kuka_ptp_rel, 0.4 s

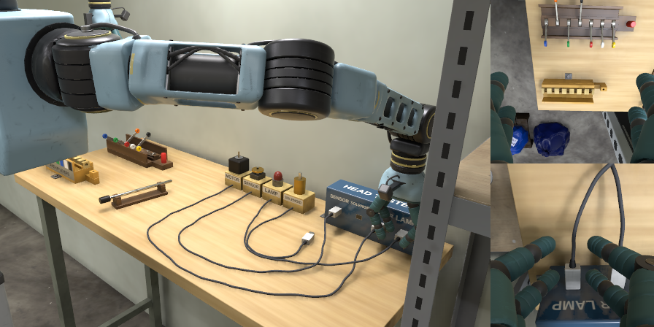R joints 94 64 -118 62 -76 69 85, 495 -526 63, -1 1 -100, 2 100 1, 28, tips 19 -23 131, 19 21 131, -19 21 131, -19 -21 131. L joints -20 133 20 96 -51 81 -71, 458 355 312, 0 0 -100, 0 -100 0, 112, tips 19 66 131, 19 -66 131, -19 -66 131, -19 66 131. Torso joints 742. Base. Camera -253 -794 496, 70 61 -37, 66 -75 0

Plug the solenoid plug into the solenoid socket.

R: PTP_REL {A1 4.80, A2 8.17, A3 -0.75, A4 20.47, A5 -8.06, A6 0.88, A7 15.32}
R: GRIP(25.6)
R: SET_thumb({thumb_x 0.0, thumb_y 1.3, thumb_z -0.5})
R: SET_index({index_x 0.0, index_y -1.8, index_z -0.4})
R: SET_middle({middle_x 0.0, middle_y -1.4, middle_z 0.2})
R: SET_ring({ring_x 0.0, ring_y 2.1, ring_z 0.1})
